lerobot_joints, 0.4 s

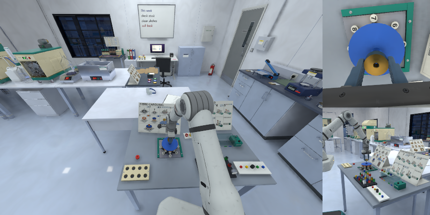R joints -28 45 100 1 35 -81, 547 258 130, -1 0 -100, 95 31 -1, 42. Torso joints 592. Base. Camera 7 175 858, 77 22 -60, 28 -96 0
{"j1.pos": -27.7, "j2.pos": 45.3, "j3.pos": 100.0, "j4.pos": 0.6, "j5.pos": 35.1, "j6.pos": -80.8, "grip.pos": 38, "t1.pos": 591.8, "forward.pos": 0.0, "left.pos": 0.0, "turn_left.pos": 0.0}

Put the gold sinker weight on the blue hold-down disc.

{"j1.pos": -27.7, "j2.pos": 45.8, "j3.pos": 99.9, "j4.pos": 0.4, "j5.pos": 34.6, "j6.pos": -80.6, "grip.pos": 32, "t1.pos": 591.8, "forward.pos": 0.0, "left.pos": 0.0, "turn_left.pos": 0.0}
